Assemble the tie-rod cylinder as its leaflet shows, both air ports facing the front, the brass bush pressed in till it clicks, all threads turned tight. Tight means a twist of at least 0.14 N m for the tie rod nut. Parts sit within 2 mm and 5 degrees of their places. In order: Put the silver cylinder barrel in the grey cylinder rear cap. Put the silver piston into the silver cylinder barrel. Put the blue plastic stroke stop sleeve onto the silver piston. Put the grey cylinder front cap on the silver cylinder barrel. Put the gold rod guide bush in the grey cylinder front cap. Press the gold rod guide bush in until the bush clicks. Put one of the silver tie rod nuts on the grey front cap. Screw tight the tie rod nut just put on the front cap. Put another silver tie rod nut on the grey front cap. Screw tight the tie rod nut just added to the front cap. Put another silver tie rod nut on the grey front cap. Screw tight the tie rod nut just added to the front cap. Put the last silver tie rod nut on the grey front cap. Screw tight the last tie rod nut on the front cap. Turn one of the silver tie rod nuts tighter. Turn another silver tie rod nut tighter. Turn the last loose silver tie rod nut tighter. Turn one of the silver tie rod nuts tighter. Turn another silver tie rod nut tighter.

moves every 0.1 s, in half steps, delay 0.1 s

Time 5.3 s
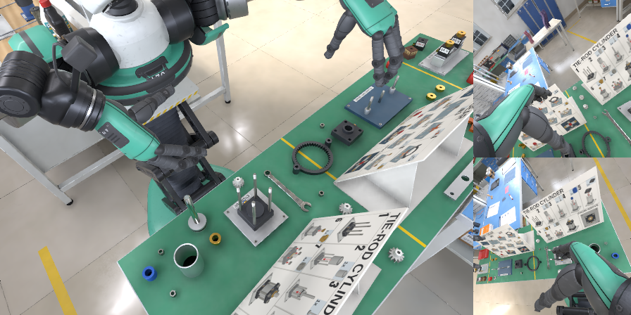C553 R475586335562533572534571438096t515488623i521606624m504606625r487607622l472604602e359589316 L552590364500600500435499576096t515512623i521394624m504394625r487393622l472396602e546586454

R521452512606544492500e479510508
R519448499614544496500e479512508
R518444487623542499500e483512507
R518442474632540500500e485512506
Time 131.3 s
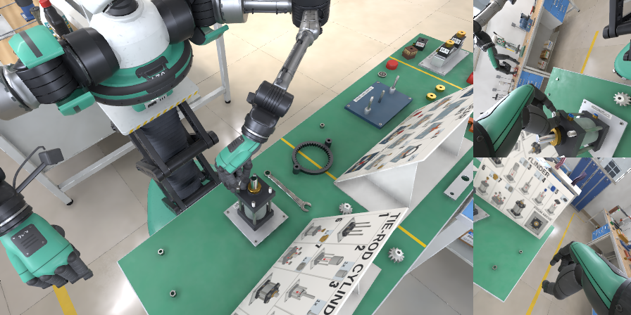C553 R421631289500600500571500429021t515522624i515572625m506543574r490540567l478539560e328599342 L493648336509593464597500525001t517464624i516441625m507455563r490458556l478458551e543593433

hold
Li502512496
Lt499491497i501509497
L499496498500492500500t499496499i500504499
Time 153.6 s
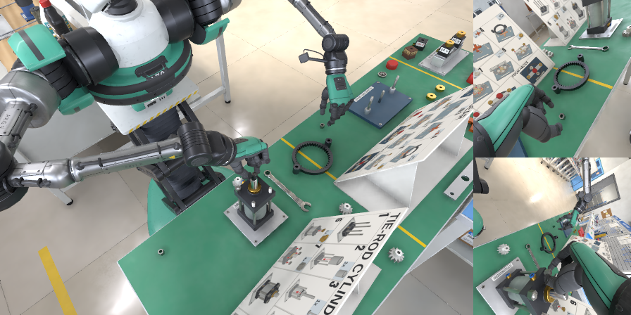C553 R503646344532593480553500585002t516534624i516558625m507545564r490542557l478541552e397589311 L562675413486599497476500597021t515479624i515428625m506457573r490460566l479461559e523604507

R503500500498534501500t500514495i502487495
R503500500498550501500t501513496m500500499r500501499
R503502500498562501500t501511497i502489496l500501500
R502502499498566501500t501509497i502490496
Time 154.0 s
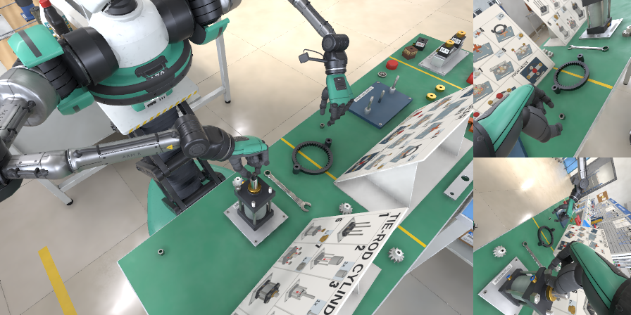C553 R503646345523593470579501562001t515535624i516558625m507545563r490543556l478541551e398581312 L562675413486599497476500597021t515479624i515428625m506457573r490460566l479461559e523604507

R503500498497574500500t501505499i501494499
R505500496497586500500t501506498i501492497l501500500
R506500495499596498500t501507498i501490497
R506500495497604500500t500509497i502487495
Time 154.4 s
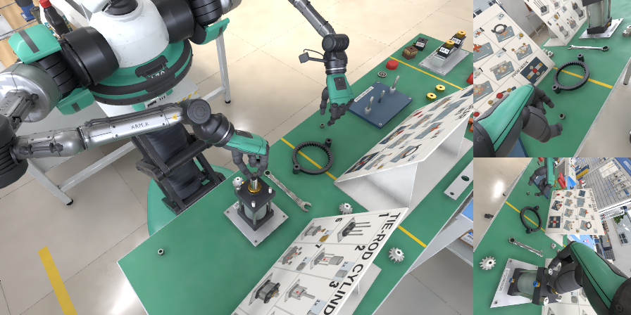C553 R503646344505593463599501515001t516536624i516559626m507545563r490543556l478542551e409579315 L562675413486599497476500597021t515479624i515428625m506457573r490460566l479461559e523604507

R505498494497610500500t499506498i501491497e602492544
R504496495496612501500t499504499i501494498m500500501e606494556
R502496493496608501500t499505499r500499501l500499501
R502498496497594500500t499508498i501494498
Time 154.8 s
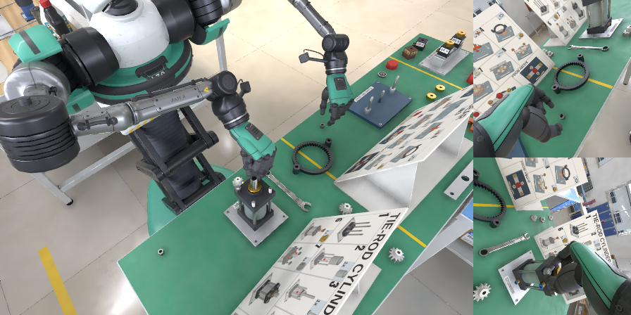C553 R504646344477593471579500439002t516534624i516558625m507545563r490543556l478542551e429579325 L562675413486599497476499597021t515479624i515428625m506457573r490460566l479461559e523605507

R502498499497570500500t500510497i501494498
R500498500498538501500t502512496i501494498r499500500
Rt503512496i501492498m500500499r499501499l500501499
Rt504513496i502491497
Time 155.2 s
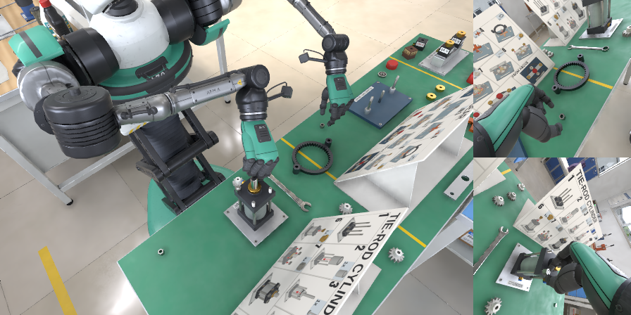C553 R503646343467593482546499411000t514535624i516555624m507545563r490543557l478541552e436582330 L562675413486599497476500597021t515479624i515428625m506457573r490460566l479461559e523605507

Rt504513496i502490497
R502500503501496502500t503509498i501494498
R505504506503484500500t500502499i499499499e497492500
R504506509503464500500t500499500i499501500m500500501l500499501
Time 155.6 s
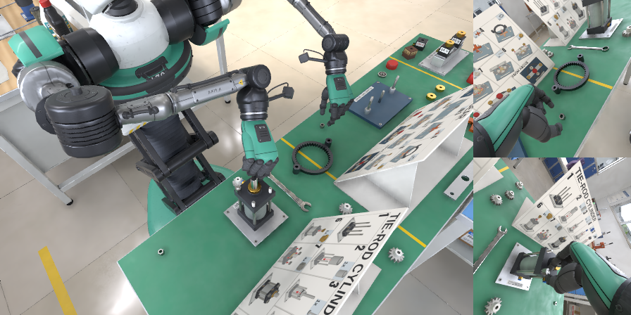C553 R503646344467592481547499412000t514536624i517556625m507545563r490543556l478542551e436581330 L562675413486599497476500597021t515479624i515428625m506457573r490460566l479461559e523605507

R500506510503430500500t501498500i500501500
R496504508503400500500t501498500i500501500e423482450
R494500505504388499500t501497500i500500499e400486442
R490500503504386499500t500497500i500501499e390496444
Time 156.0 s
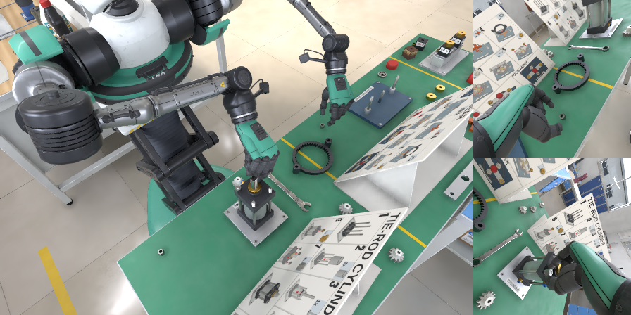C553 R504646344485592465592500461005t513532624i516559625m507545564r489543556l477541552e422578321 L562675413486599497476500597021t515479624i515428625m506457573r490460566l479461559e523605507

R488500501504386499500t500498500e387508451
R491500501504392499500t500499500e400504464
R493500500504410499500t500501500e428494483 Le500500500
R494498499503426498500
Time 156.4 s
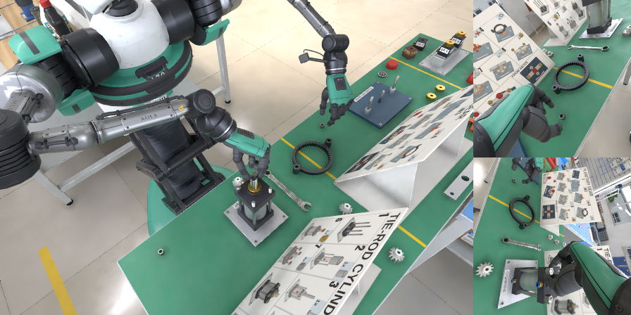C553 R503646344512593464594501535008t513531624i515562625m507545564r489543556l477541552e403577314 L562674413486599497476500597021t515479624i515428625m506457573r490460566l479461559e523605507

R496498498504434499500i500498499
R496498495504436499500i500498499
R499498496503436498500i500498499e482552486
R498498497503440498500e489574485
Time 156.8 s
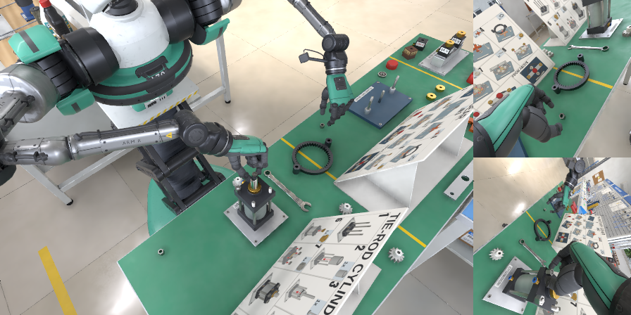C553 R503646344526593473571501570007t513531624i516561624m507545564r489543556l477541552e397583312 L562675413486599497476500597021t515479624i515428625m506457573r490460566l479461559e523605507

R498498497503462500500i500498500
Ri500498500
Rt499499500
hold
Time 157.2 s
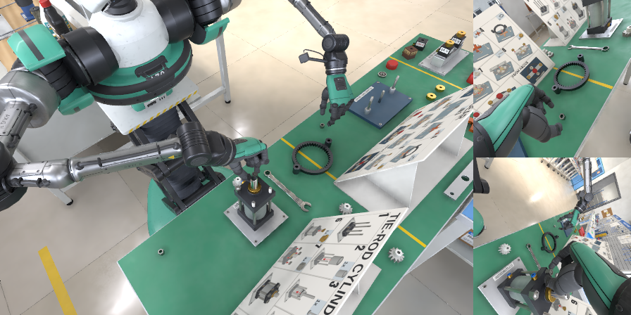C553 R503646344531593480554500584006t514532624i516561625m507545564r489543556l477541552e397589311 L562675413486599497476500597021t515479624i515428625m506457573r490460566l479461559e523604507

Ri500497500
Rt498498500
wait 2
R500502500500528500500t500500501i500499500m499499511r501497510l502498508
R501502502499552498500t501503501i500501500
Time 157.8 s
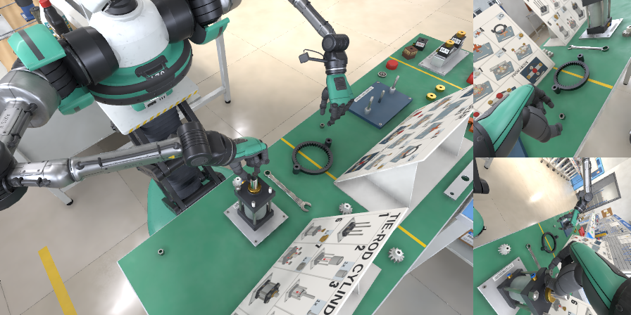C553 R503646344531593479556500583006t514532624i516560625m507545564r490543556l477541552e397587311 L562675413486599497476500597021t515479624i515428625m506457573r490460566l479461559e523604507

R501500502499540498500
R501498504500518500500t501505500l500500502
R502500503500518500500t500506500
R501500502498530501500t500502499i500499500e510492503
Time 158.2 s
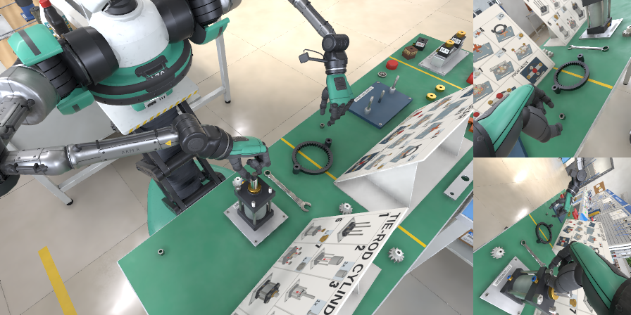C553 R503646344525593472575500566003t515534625i516561625m506544574r490540566l479539560e397582312 L562675413486599497476500597021t515479624i515428625m506457573r490460566l479461559e523604507

R502502503498552501500t501507497i501494498m500500499r500500499l500500499
R505502504498570501500t502511496i502489497m500500497r500500497l500500497
R507498502497582500500t503514495i502486495l501500497
R507498500497592500500m500500497r500500497
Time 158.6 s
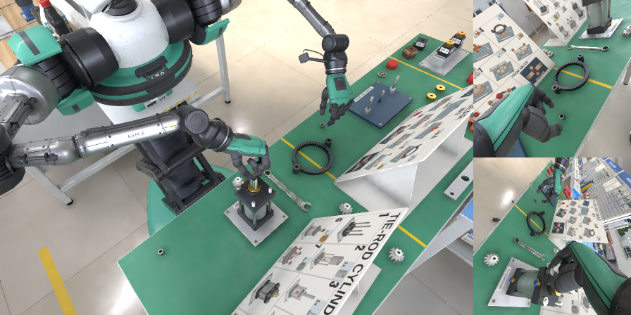C553 R503647345510593465595501530001t514536624i516560625m506544573r491540564l479539558e405581313 L562675413486599497476499597021t515479624i515428625m506457573r490460566l479461559e523605507

R509498499497598500500i501488496m500500497r500500497l501501497
R508498497497600500500m500500497
R506498495496600501500i502490497m500500497r499500497e597502548
R506498495496600501500m500500497r499500497l500500498e591502553
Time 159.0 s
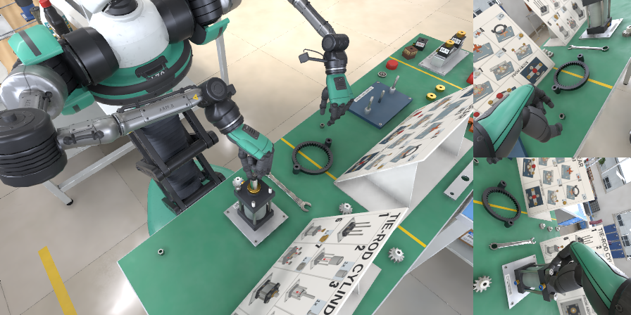C553 R504647345485593467592500460001t515535624i516558625m506544569r491540561l479540555e424581321 L562675413486599497476500597021t515479624i515428625m506457573r490460566l479461559e523605507

R505498496496592501500
R504498495497578502500i501491497m500500497r500501497l500500498
R502498496498554501500
R502498499498524501500m500500497l500501499
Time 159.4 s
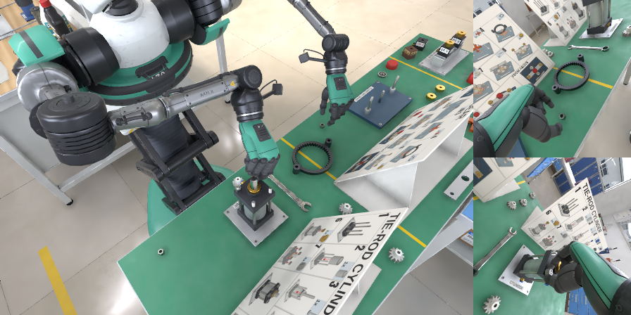C553 R504647344468593481551500414001t514535624i517558625m506544566r490540558l479540552e436584329 L562675413486599497476500597021t515479624i515428625m506457573r490460566l479461559e523605507

hold
Rt503516495m500501498r500501499l500501499
hold
R500498500500494500500t501508498i500495499
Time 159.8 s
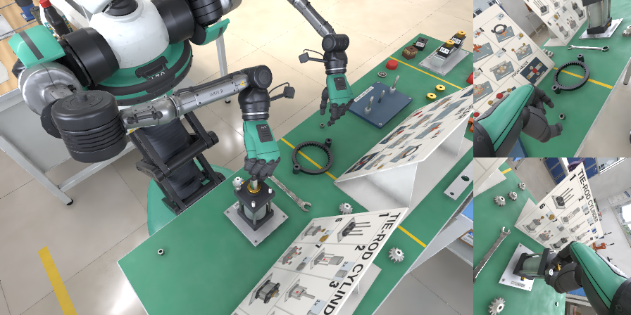C553 R504647344467593482547500411001t514535624i516558625m506545563r490541557l478541551e437585330 L562675413486599497476500597021t515479624i515428625m506457573r490460566l479461559e523605507

R498498501500484500500t500499500i500499500m500499501r500499501l500500501
R497498502501456502500i500501500
R495498504503420500500t500498500i500501500e440478459
R491500504503396500500t500498500i500502500
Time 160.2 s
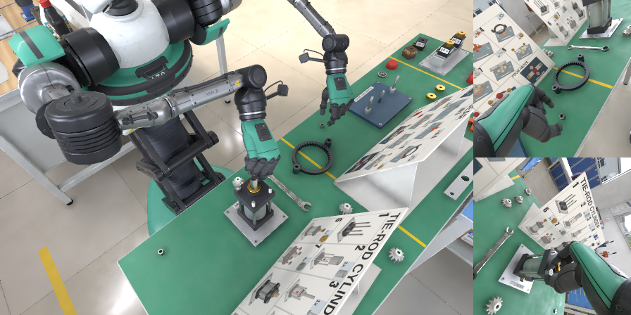C553 R504647345472593475566500425004t514533625i516559625m506544564r490541557l478541552e430582325 L562675413486599497476500597021t515479624i515428625m506457573r490460566l479461559e523605507

R490500503503388500500t500498500i500503500e400490444
R490502503503388500500i500502499e389498447
R490500500504388499500e389506457
R492500499504396499500e406496472
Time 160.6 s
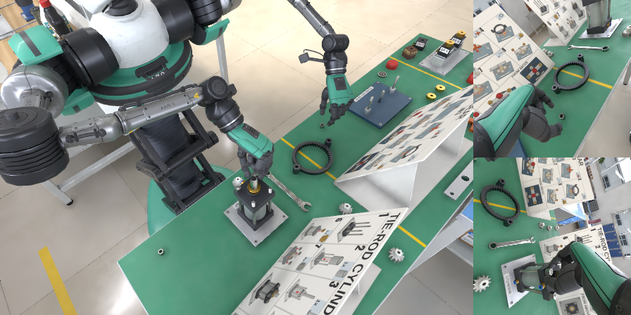C553 R503646345502592462600501507007t514531625i516562625m506544564r490541558l478541552e409581314 L562675413486599497476500597021t515479624i515428625m506457573r490460566l479461559e523605507

R492500499504412499500t500499499m500500501l500499500
R496498498504426499500m500500502r500500501l500499501
R498500497504432499500t500499500
R496500495502434499500i500499500r500500501l501500501
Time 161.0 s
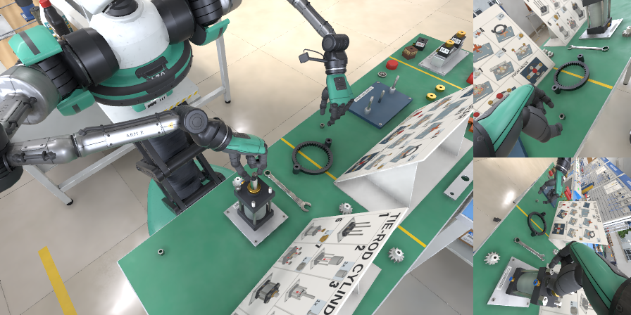C553 R503646345520593468582501557008t515530624i516563624m506544565r490541558l478540553e398581312 L562675413486599497476500597021t515479624i515428625m506457573r490460566l479461559e523605507

R498498497502434499500m500500501r500500501l501500501e489562488
R499498498504450499500m500499503r500500503l501499502
Ri499500501m500500505r500500504l500499504
Ri499501501m500500505r500500504
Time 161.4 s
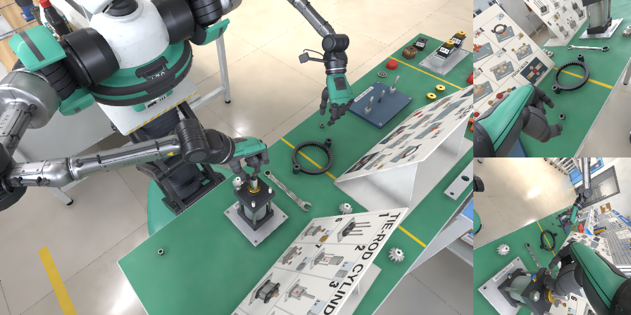C553 R503646344532593480554500584008t515530624i516563625m506543567r490540560l479540554e396591310 L562675413486599497476499597021t515479624i515428625m506457573r490460566l479461559e523605507

R500500500500500500500m500501503
Rm500500502r500500502l501500502
hold
hold
R500500500500492500500t499503500i500496500m500500502r500500502l500500502
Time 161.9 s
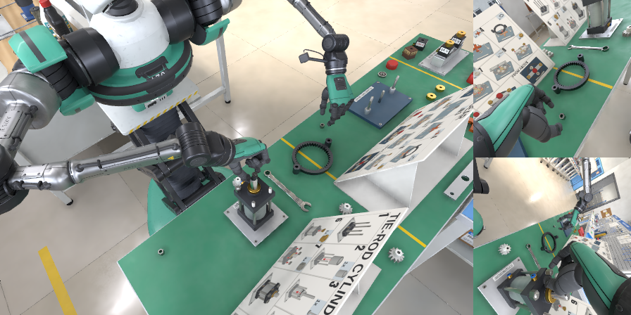C553 R503646344532593480554500584008t515530624i515564626m506543572r490540564l479539558e396591310 L562675413486599497476500597021t515479624i515428625m506457573r490460566l479461559e523605507

R500500500500488500500t500505500i501494500l500500501
R502500499500492500500t500505500m500500502
R501500502t500505500i501494500
Rt500502499i500497499
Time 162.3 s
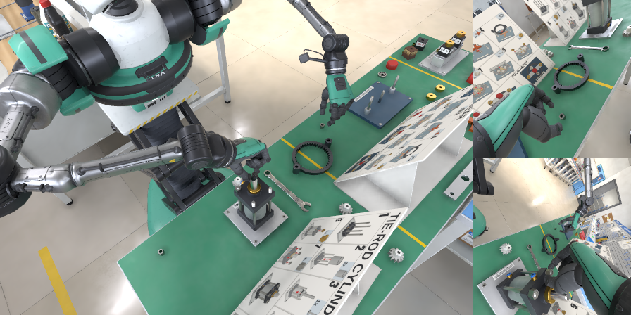C553 R503646344533593482549500587003t515534625i516560626m506543574r490540566l479539559e397592310 L562675413486599497476499597021t515479624i515428625m506457573r490460566l479461559e523605507

R501500502500504500500t501508497i501492497m500500499r500500499l500500499
R501500502500518500500t502513495i502487495m500500497r500500497l500500497
R501500502500534500500t501515495i502486495l501500497
R501500502498550501500m500500497r500500497
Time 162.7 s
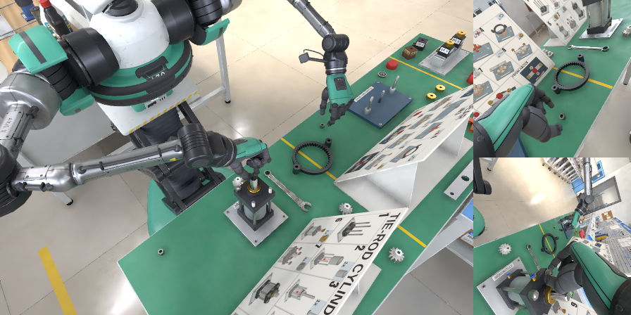C553 R503646344531593479557500582001t515534624i516558625m506543572r490540564l479539558e396590310 L562675413486599497476499597021t515479624i515428625m506457573r490460566l479461559e523605507

R502500503498562501500m500500497r500500497l501501497e509468506
R504500502498568501500t502514496m500500497
R504500502498576501500m500500497r500500497
R506500501497584500500m500500497r499500497l500500498
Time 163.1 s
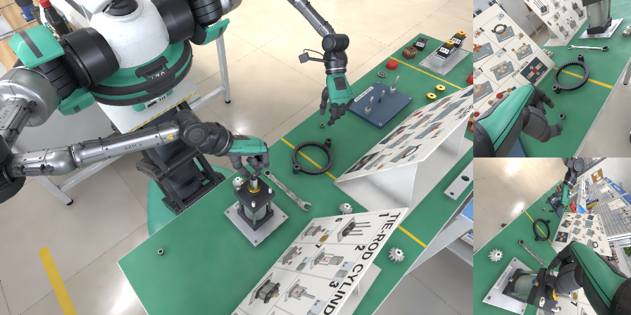C553 R503646345517593467587501549001t515535624i516558625m507544569r491540561l479540555e401584312 L562675413486599497476500597021t515479624i515428625m506457573r490460566l479461559e523605507

R507500500499594498500
R508500497497604500500m500500497r500501497l500500498
R508500497497612500500
R508500494496616501500m500500497l500501499e608500552
